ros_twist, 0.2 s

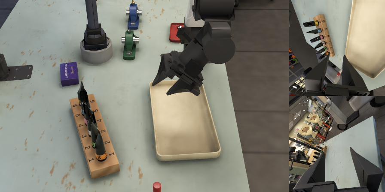R 278 -365 122, 85 47 -25, 24 -76 -61, 75. L 322 163 120, 15 -62 -77, 23 78 -59, 40. Camera 972 61 681, -74 7 -67, 11 99 -2

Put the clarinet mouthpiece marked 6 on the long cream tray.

right_twist: {linear: {x: 0.000, y: 0.000, z: 0.000}, angular: {x: 0.00, y: 0.00, z: 0.00}}
right_gripper: {position: 0.075}
left_twist: {linear: {x: 0.019, y: -0.144, z: 0.016}, angular: {x: 0.32, y: -0.81, z: -1.05}}
left_gripper: {position: 0.036}
